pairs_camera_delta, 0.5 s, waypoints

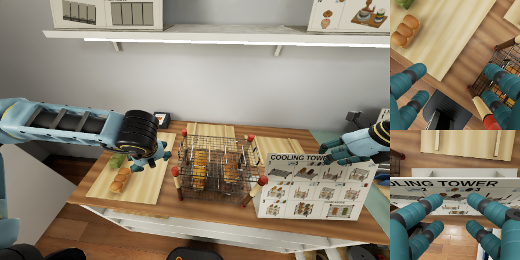R 446 86 422, 1 53 85, 100 1 -1, 26, tips 18 -21 131, 19 21 131, -19 21 131, -19 -22 131. L -148 98 443, -19 42 89, 88 -32 34, 64, tips 18 40 131, 19 -40 131, -19 -40 131, -19 43 132. Base. Head 6 44. Camera 1519, 0 -72 -69

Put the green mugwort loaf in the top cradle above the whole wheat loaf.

R: position x=-1 y=+0 z=+0 rotation rx=+0.0 ry=+0.1 rz=+0.0 thumb thumb_x=+0 thumb_y=+0 thumb_z=+0 index index_x=+0 index_y=+0 index_z=+0 middle middle_x=+0 middle_y=+0 middle_z=+0 ring ring_x=+0 ring_y=+0 ring_z=+0 | L: position x=-148 y=+12 z=+135 rotation rx=-3.7 ry=+12.5 rz=+11.4 grip=+1 thumb thumb_x=+0 thumb_y=+0 thumb_z=+0 index index_x=+0 index_y=+0 index_z=+0 middle middle_x=+0 middle_y=+0 middle_z=+0 ring ring_x=+0 ring_y=-2 ring_z=+0 | base forward=+0 left=+0 turn_left=+0.0 | head pan=-0.1 tilt=+0.0
